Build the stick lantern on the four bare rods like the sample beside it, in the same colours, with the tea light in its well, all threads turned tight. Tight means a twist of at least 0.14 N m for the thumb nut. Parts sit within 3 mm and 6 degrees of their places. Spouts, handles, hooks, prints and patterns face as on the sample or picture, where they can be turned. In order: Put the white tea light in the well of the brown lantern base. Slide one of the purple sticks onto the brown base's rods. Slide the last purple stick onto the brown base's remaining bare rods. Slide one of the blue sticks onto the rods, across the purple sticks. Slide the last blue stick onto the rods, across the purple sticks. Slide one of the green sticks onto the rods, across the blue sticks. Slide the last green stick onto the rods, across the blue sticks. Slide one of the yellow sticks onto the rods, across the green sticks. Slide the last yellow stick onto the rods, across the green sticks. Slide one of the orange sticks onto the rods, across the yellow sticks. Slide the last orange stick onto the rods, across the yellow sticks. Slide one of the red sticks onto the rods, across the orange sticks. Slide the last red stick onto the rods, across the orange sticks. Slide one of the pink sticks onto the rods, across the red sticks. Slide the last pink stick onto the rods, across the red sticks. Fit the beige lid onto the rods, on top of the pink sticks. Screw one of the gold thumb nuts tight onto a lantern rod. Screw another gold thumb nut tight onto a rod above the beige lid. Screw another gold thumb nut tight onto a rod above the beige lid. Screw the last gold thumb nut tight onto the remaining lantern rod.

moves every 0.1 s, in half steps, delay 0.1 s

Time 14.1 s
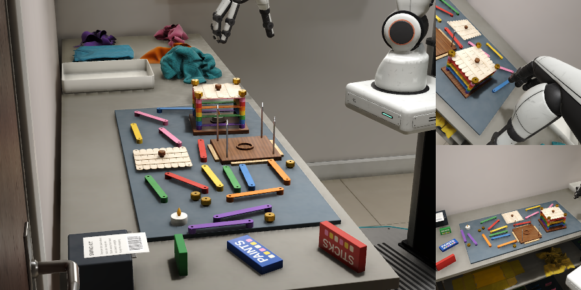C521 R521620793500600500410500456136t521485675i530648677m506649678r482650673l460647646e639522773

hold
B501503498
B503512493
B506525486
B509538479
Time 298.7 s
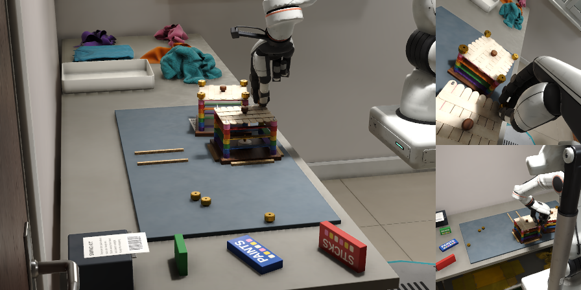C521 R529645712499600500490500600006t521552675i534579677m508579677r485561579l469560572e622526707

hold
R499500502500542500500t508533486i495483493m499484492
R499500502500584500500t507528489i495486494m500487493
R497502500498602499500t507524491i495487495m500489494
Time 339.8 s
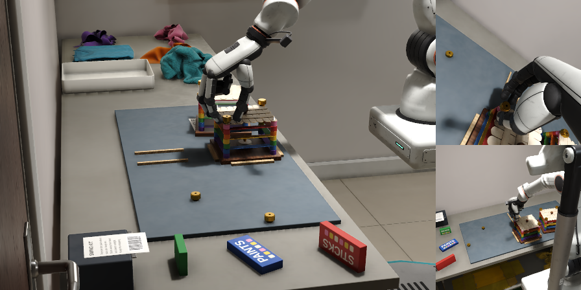C521 R506645677500600501402500479026t521543677i533590678m509590678r486557594l470555584e623526709

R502498501498476499500
R502500501500472500500
R502500501500470500500
R500498503499464502500
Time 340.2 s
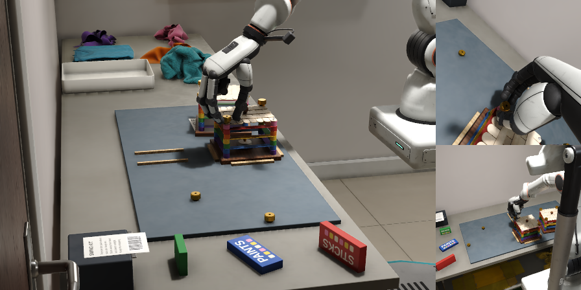C521 R506645677500600501408501462026t521543677i533590678m509590678r486557594l470555584e621526710

R500496500497460500500
R502498501498452499500
R500498503498446499500
R500500503498434499500
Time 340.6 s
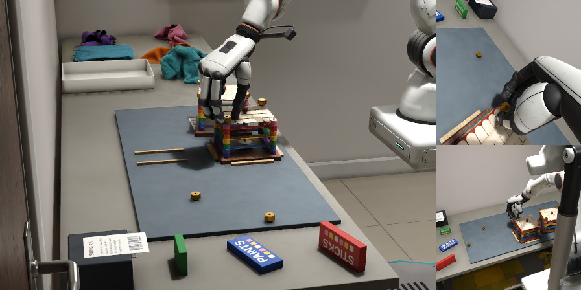C521 R506645677500600501423500436026t521543677i533590678m509590678r486557594l470555584e616527711

R499500502498422499500
R499500502498412499500
R500500503500404497500
R502500504501398498500
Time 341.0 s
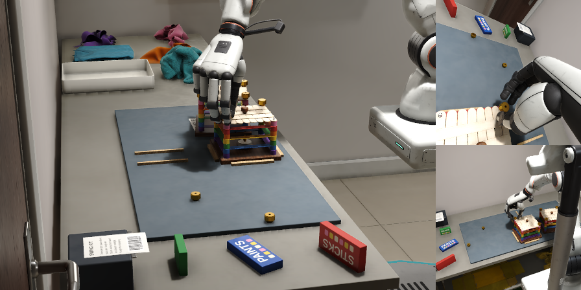C521 R505644677499600500470500405026t521543677i533590678m509590678r486557594l470555584e603532713

R502502504501396498500
R502502501501400496500
R502502501502410494500
R502500501504444495500
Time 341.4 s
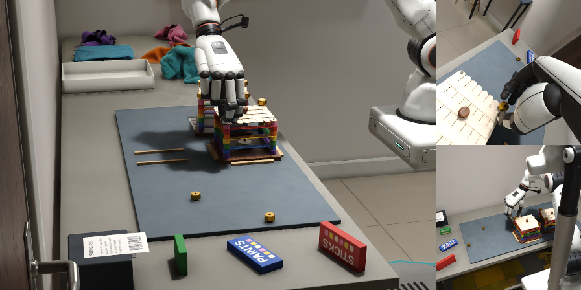C521 R505645677498600499544500410026t521543677i533590678m509590678r486557594l470555584e584544711

hold
hold
hold
hold
